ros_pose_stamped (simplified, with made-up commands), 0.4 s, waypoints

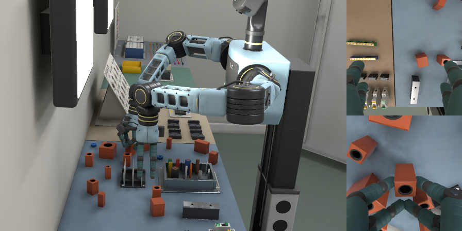R 475 -173 941, 17 20 -97, -76 65 0, 23, tips 19 -18 131, 19 21 131, -19 6 126, -19 -6 126. L 410 294 1101, 0 0 -100, 0 -100 0, 112, tips 19 66 131, 19 -66 131, -19 -66 131, -19 66 131. Base. Camera 436 1490 1722, -8 -93 -36, -100 6 6
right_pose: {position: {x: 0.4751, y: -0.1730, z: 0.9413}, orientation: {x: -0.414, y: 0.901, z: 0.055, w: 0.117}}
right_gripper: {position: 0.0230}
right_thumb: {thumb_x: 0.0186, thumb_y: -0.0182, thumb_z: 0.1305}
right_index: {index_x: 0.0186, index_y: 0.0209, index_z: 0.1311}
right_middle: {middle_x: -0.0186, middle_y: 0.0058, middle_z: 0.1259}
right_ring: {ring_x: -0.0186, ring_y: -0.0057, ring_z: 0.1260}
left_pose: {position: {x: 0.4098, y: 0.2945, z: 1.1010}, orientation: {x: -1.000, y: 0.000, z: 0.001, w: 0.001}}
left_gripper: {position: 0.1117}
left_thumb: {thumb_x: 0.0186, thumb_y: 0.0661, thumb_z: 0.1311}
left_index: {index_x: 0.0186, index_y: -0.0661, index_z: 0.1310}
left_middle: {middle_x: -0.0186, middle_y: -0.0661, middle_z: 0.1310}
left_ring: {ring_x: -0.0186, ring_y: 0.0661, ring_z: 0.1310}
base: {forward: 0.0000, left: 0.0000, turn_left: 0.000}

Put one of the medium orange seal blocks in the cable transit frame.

right_pose: {position: {x: 0.4423, y: -0.1450, z: 1.0092}, orientation: {x: -0.474, y: 0.871, z: 0.063, w: 0.114}}
right_gripper: {position: 0.0082}
right_thumb: {thumb_x: 0.0186, thumb_y: -0.0008, thumb_z: 0.1239}
right_index: {index_x: 0.0186, index_y: -0.0051, index_z: 0.1200}
right_middle: {middle_x: -0.0186, middle_y: -0.0034, middle_z: 0.1216}
right_ring: {ring_x: -0.0186, ring_y: 0.0035, ring_z: 0.1216}
left_pose: {position: {x: 0.4095, y: 0.2946, z: 1.1011}, orientation: {x: -1.000, y: 0.000, z: 0.001, w: 0.001}}
